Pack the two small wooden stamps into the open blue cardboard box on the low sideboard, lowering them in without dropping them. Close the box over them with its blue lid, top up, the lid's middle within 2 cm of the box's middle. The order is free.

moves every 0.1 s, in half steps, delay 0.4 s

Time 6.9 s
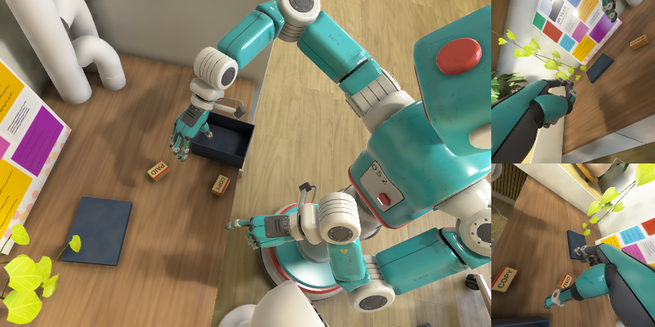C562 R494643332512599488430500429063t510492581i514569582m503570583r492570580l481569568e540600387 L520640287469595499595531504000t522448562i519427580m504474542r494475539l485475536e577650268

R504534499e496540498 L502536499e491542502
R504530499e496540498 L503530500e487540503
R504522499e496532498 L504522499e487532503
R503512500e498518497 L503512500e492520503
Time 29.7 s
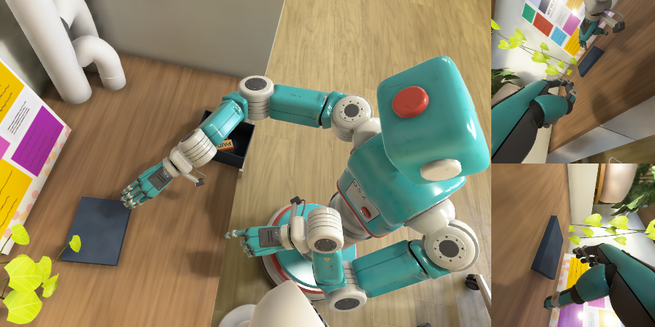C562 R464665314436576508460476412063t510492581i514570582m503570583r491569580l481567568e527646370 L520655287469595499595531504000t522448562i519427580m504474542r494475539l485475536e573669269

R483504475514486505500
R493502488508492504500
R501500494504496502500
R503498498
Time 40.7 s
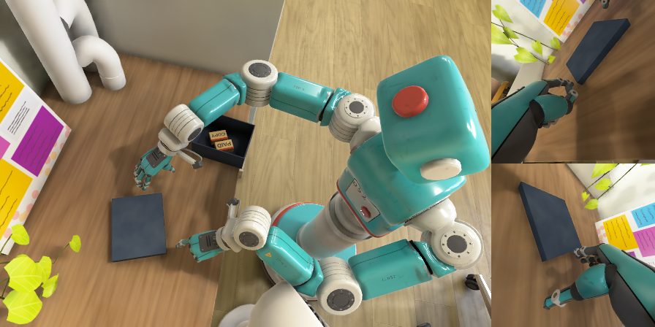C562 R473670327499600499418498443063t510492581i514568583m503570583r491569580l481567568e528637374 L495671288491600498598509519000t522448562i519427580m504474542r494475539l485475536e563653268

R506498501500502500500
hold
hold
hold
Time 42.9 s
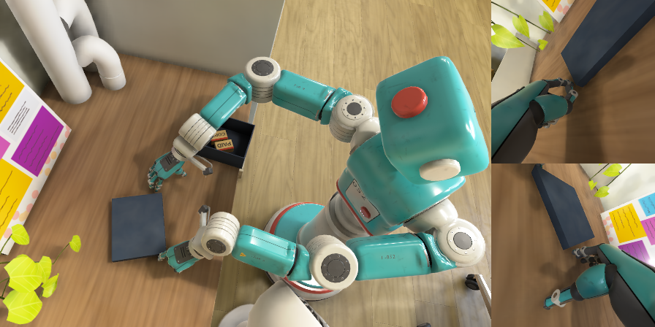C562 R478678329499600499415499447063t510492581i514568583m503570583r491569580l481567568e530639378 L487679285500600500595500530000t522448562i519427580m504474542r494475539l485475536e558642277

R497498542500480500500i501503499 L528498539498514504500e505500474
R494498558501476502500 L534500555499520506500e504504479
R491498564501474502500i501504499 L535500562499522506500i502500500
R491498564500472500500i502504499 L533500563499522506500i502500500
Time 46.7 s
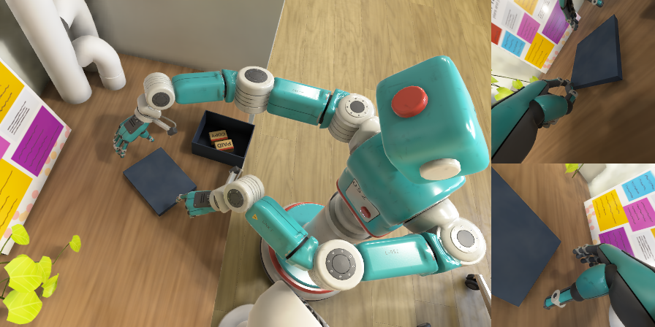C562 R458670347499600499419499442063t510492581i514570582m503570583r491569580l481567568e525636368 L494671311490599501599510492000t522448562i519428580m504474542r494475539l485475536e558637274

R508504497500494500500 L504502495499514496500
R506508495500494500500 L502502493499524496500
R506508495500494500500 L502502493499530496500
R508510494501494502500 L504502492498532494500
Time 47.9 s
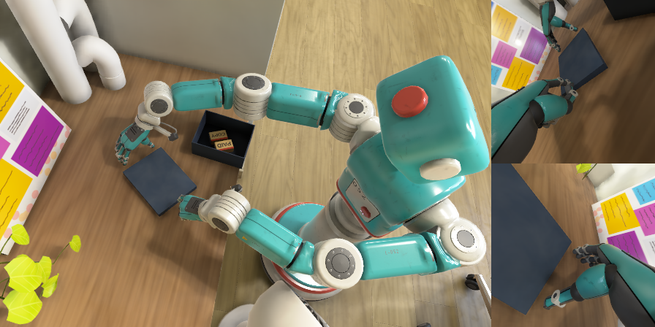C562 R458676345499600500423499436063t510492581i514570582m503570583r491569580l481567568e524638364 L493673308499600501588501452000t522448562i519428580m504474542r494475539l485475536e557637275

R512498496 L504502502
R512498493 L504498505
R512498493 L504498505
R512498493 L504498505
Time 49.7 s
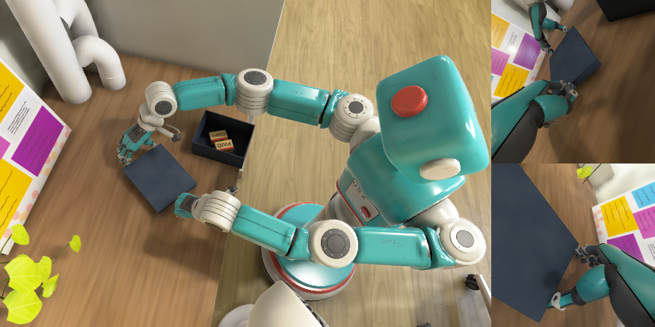C562 R459673344499600500423499436063t509493581i514568582m503570583r491569580l481567568e525638368 L491673310501600500585500447000t522448562i518432583m504474542r494475539l485475536e557637283

R545476523500480500500t505502500 L560478542501502502500i502486493e505482461
R554492532500476500500i502496501 L573492553500504500500i502486492e505486471
R558498534500474500500t505502500 L578498559500504500500i502485492e505490481
R560498532500474500500 L576500560500504500500i502486492e502492496
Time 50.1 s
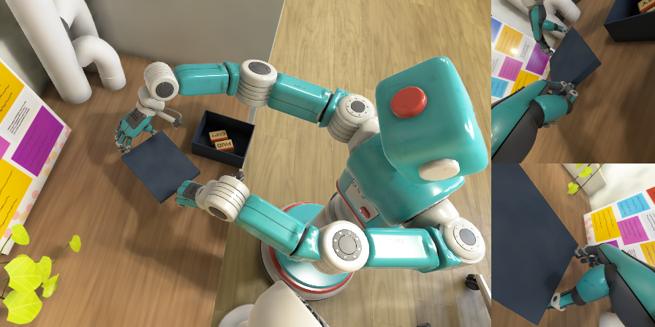C562 R462661345499600499425499433063t510492581i513565583m503570583r491569580l481567568e525633370 L494661312500600500584500446000t522449563i518433583m504474542r494475539l485475536e557630279

R561498531500474500500t505502501 L575498559501504502500i501486491e498498507
R561498531499474498500t505501500i503497501 L573498560501504502500e498494514
R559498531497474500500 L569500558501504502500i501487492
R557496529494476502500 L565502556501504502500i501487492
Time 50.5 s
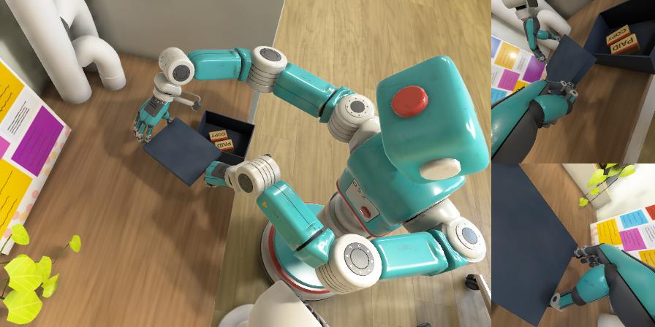C562 R472659352498600499437498422063t510494581i513564583m503570583r491569580l481567568e531633381 L508660323500600500583500444000t522449563i519432583m504474542r494475539l485475536e558626272

R556494528492478503500 L562506551i500486493
R552494526491478504500 L556508548502502499500i500484493
R543494520490482503500 L545506539500502500500i499485494
R534496515493486500500i503498500 L532504529i499485494
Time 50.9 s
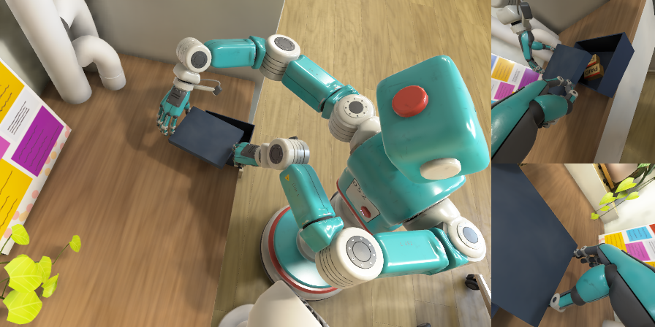C562 R483659359498600497453497412063t510494581i513563584m503570583r491569580l481567568e539632390 L523660335499600500581501441000t522449563i520432580m504474542r494475539l485475536e558624274

R523498507496492501500 L519500515500500500500
R514498502t506500500 L509500506i498485494
Li498485494
L500498500i497485494
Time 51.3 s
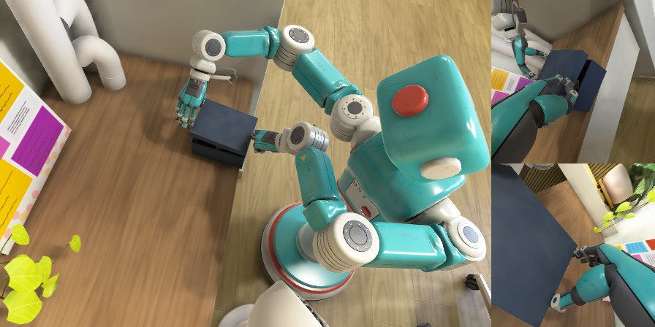C562 R492658364497599491465490407062t509495580i513563584m503570583r491569580l481567568e548630396 L533661344499600500580501439000t522449563i521431578m504474542r494475539l485475536e557623280

Rt506501501 Li497484494
Ri503497501
Li496484493
Rt507501500
Rt507501500i504497501 Li495486492
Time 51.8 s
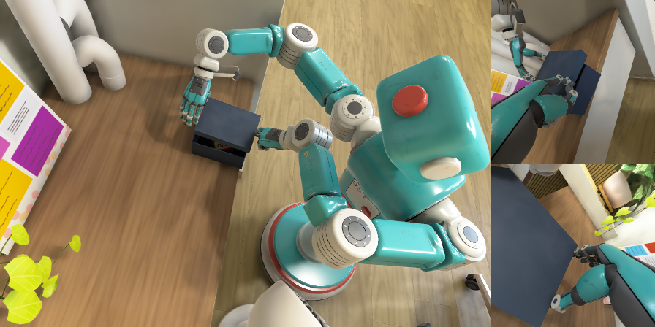C562 R493658365496599489467489406062t508494580i513563583m503570583r491569580l481567568e550630397 L535662346500600500579500439000t522449563i521429579m504474542r494475539l485475536e557623281

Li495488493
Li495485491
Li494484490
R506500498t506500500i504497500 L500498497i494484490
R508504497498498501500i504498500 L501502494501498502500i494484490
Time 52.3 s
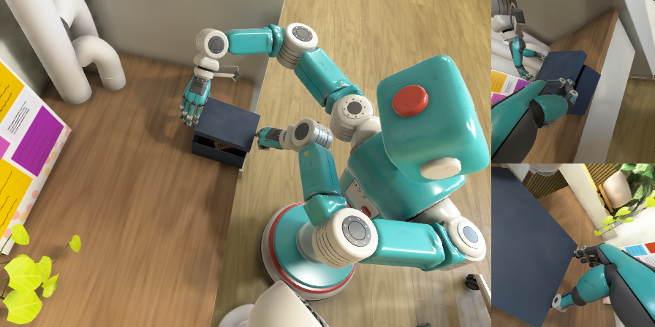C562 R493658365496599489467489406062t508495581i513564583m503570583r491569580l481567568e550630397 L535662346500600500579500439000t522449563i521428581m504474542r494475539l485475536e557623281

R506508495496500501500 L498508491i494484489
R506514495t505500500 L498512491
R508516494497500500500i504497501 L498516491i495484489
R506514495 L498514494i496484489
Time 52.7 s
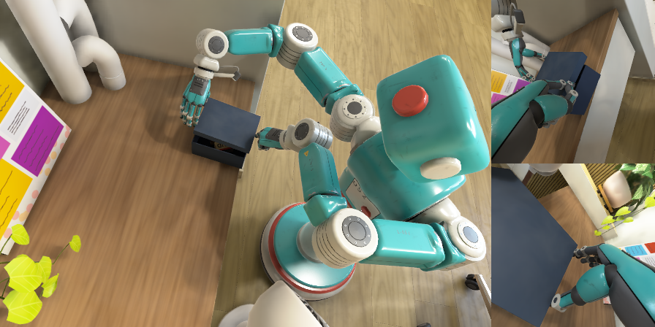C562 R493658364496599489467488406062t509495581i513564583m503570583r491569580l481567568e550630397 L535662346500600500579500439000t522449563i519429581m504474542r494475539l485475536e557623281

R506512495i505496501 L498510497i496485490
R504508495 L495504496i496486490e499514498
R501502494500498500500i505496501 L494500495i496486490e499516496
R498500494i505496501 L492498493i496486490e499514496
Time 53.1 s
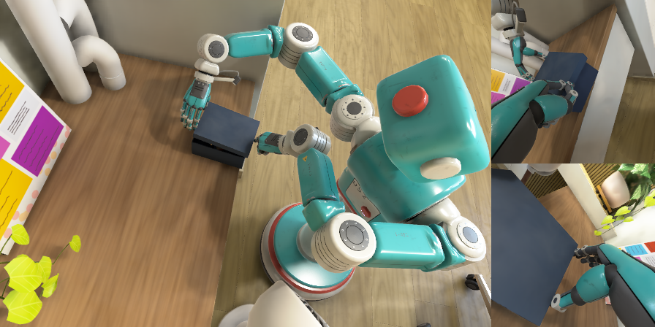C562 R494661364496599487466486407062t509495580i513565583m503570583r491569580l481567568e550630398 L535665345500600500579500439000t522449563i518429581m504474542r494475539l485475536e557625280

R498500491 L491498492i497487492e499510496
R498500491504498499500 L492500493i497486493e500502497
R500500493509500498500 L494500495501500502500i497484493e500500497
R502502496512500496500 L495500496i498483493e500502500
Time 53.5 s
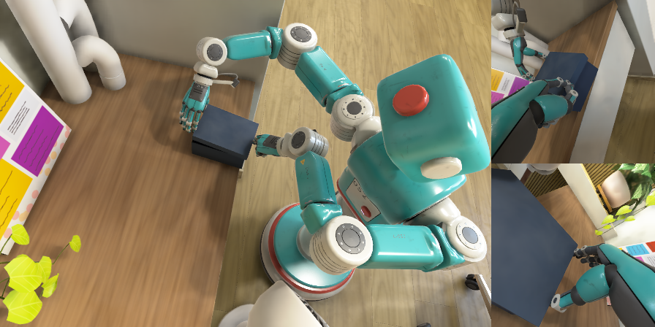C562 R493662363496599486466486407062t509495580i513564583m503570583r491569580l481567568e550630397 L534666344500600500579500439000t522449563i518431580m504474542r494475539l485475536e557627279

R502504496512500496500 L493500498e500504503
R502506499509498498500 L494500499i498482492e500502503
R503510498504498499500 Li497485494e500502503
R503512498i504497500 L496500498i497483492
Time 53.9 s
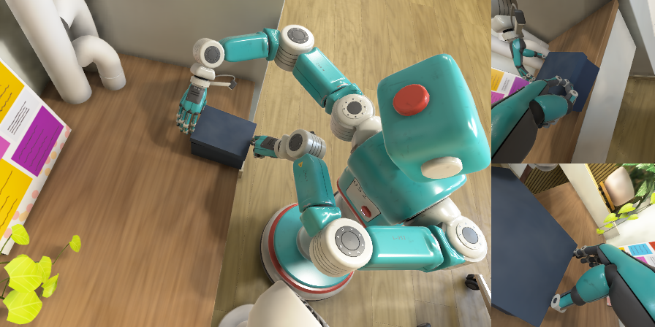C562 R491663362496599490466490407062t509495580i514564583m503570583r491569580l481567568e548630396 L533666343499600501578501438000t522449563i518430578m504474542r494475539l485475536e557628279

R503512498 L494500499i496485492
R504510499502498499500i504498500 Li496485493
R504506499
Ri504497501
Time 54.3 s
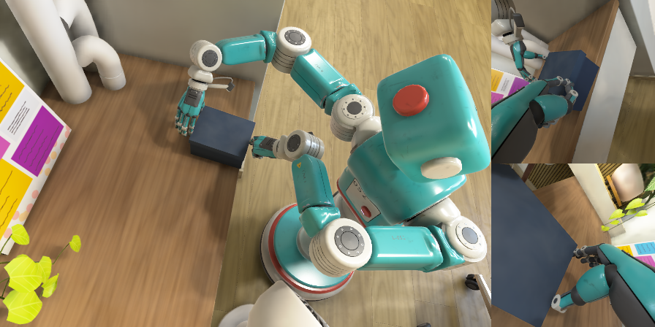C562 R491664362498600495466495406062t508495580i514564584m503570583r491569580l481567568e546631395 L532667343499600501578501438000t522449563i519429580m504474542r494475539l485475536e557628279

R506500498i504496501
Li495485491
hold
hold
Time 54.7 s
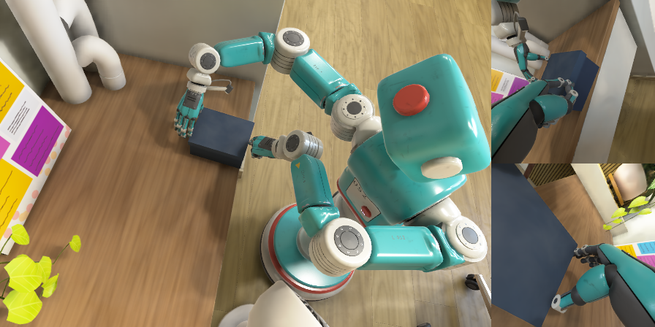C562 R490666362498600496466496406062t508495580i514564583m503570583r491569580l481567568e546631395 L532667343499600501578501438000t522449563i520428581m504474542r494475539l485475536e557628279

Ri504496501
hold
Li495484492
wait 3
Li495485492
hold
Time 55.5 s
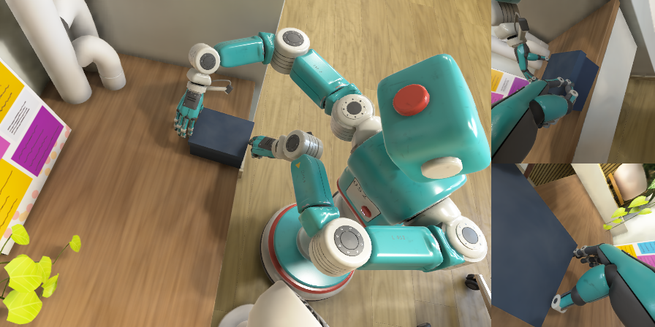C562 R490666362498600496466496406062t508495580i514563584m503570583r491569580l481567568e546631395 L532667344499600501578501438000t522449563i519428581m504474542r494475539l485475536e557628279

hold
R506502498i504497501 L499502498i495485491
R506504498 L499504498
R506506498i504497500 L499504498i495483490
R506504498498498501500i504498500 L498504497i495482490
L498500497
R506498498i504499500 L500498497
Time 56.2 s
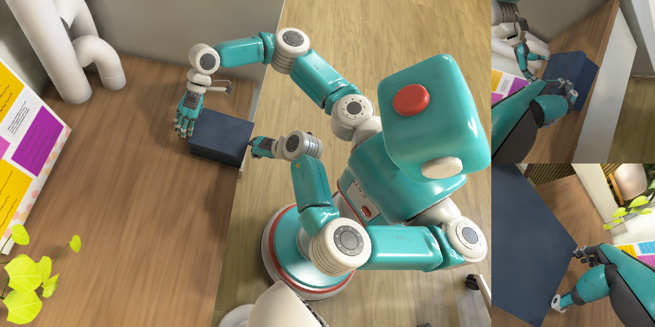C562 R490667362498600496466496406062t508495580i514563584m503570583r491569580l481567568e546631395 L532667344499600501578501438000t522449563i519429581m504474542r494475539l485475536e557629279

R500498500 L508496497
R494496502 L517496492
R491494502500500500500i503498501 L521494491
R491490502t503500500i502498501 L520490493i496491493
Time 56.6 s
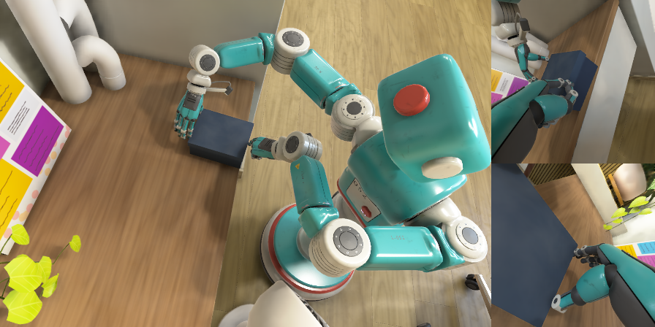C562 R490668362498600495466495406062t508495580i514564583m503570583r491569580l481567568e546631395 L532668343499600501578501438000t522449563i519428581m504474542r494475539l485475536e557629279

R494478502i501498500 L516478495i500494494
R498464501t498498501i498503499 L512466496i502502502
R509452498i497507498 L512452493i504511507
R519444498i497507499e499496498 L517446489i503513509e508450491
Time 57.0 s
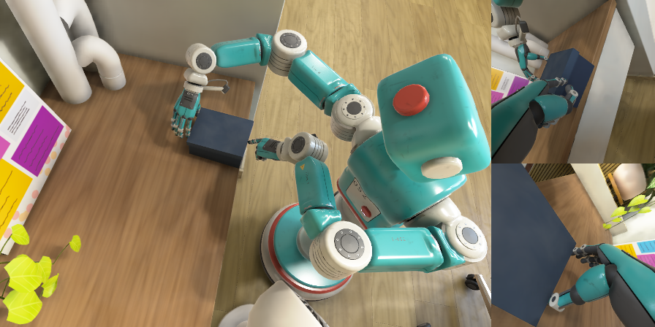C562 R488667363498600495466495406062t512495580i517563584m503570583r491569580l481567568e544632394 L535667342499600501579501438000t522449563i515414573m504474542r494475539l485475536e557629278

R529444498t499499500e509494506 L525446483i503510505e515432486
R535450496i499502500 L530452480i502507503e521434484
R534466495 L527464482e519452485
R526480495 L522478486e514470492
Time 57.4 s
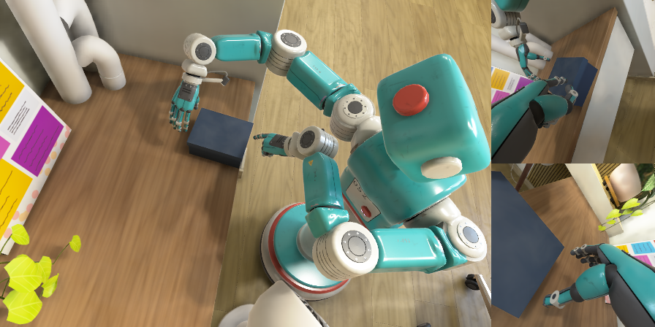C562 R488659363498600495467495406063t511493581i515567583m503570583r491569580l481567568e543631393 L537659341499600501579501439000t522449563i517419576m504474542r494475539l485475536e557625276

R516488498 L514490492e508484494
R509494498 L508494497e504490499
Le503494500
hold
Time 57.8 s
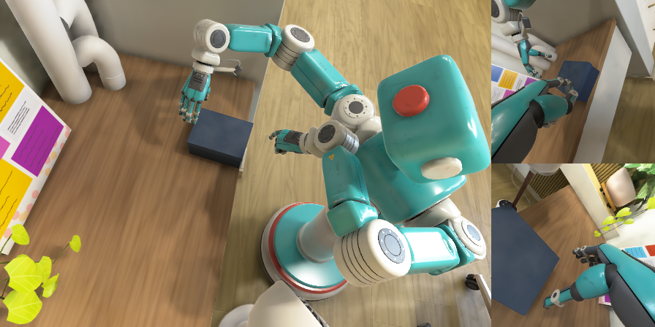C562 R494650362498600496467495406063t510492581i514569582m503570583r491569580l481567568e547630396 L542651338499600501579501439000t522449563i519427580m504474542r494475539l485475536e561612273

hold
hold
L504500499
R502498499
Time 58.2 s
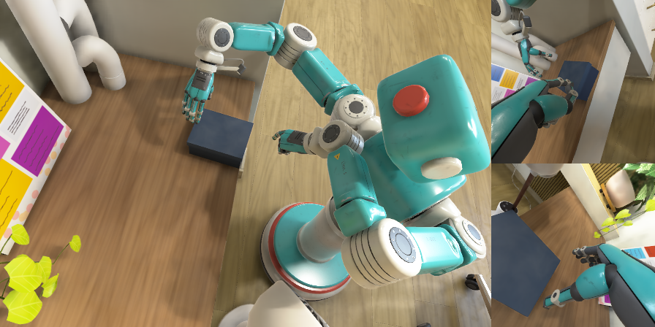C562 R495649362498600495467495406063t510492581i514569582m503570583r491569580l481567568e548629396 L543650337499600501579501439000t522449563i519428580m504474542r494475539l485475536e563608272

R499498498
hold
hold
hold
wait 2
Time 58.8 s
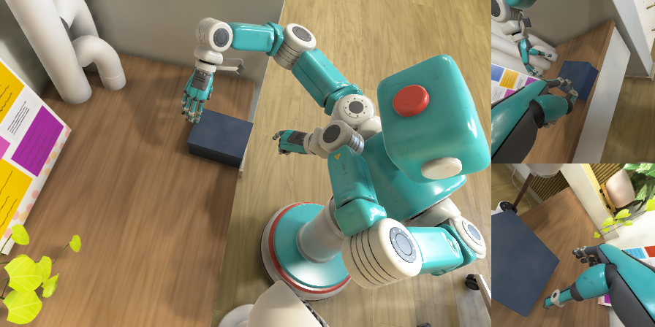C562 R495649362498600495467495406063t510492581i514569582m503570583r491569580l481567568e548629396 L544650337499600501579501439000t522449563i519428580m504474542r494475539l485475536e563608272

hold
hold
hold
hold
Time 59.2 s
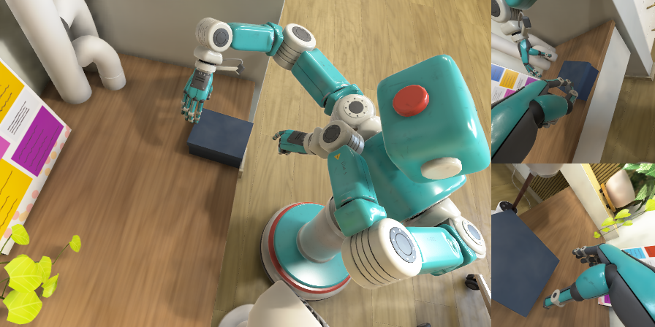C562 R495649362498600495467495406063t510492581i514569582m503570583r491569580l481567568e548629396 L544650337499600501579501439000t522449563i519428580m504474542r494475539l485475536e563608272

hold
hold
hold
hold
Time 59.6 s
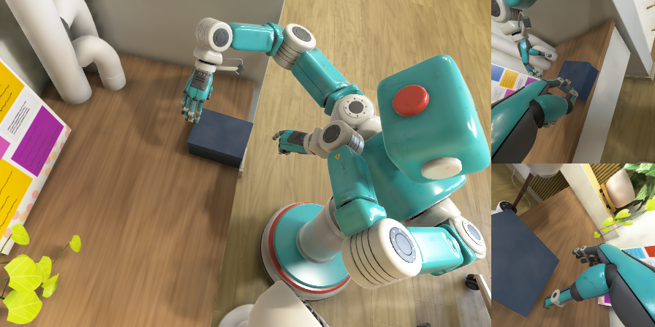C562 R495649362498600495467495406063t510492581i514569582m503570583r491569580l481567568e548629396 L544650337499600501579501439000t522449563i519428580m504474542r494475539l485475536e563608272

done
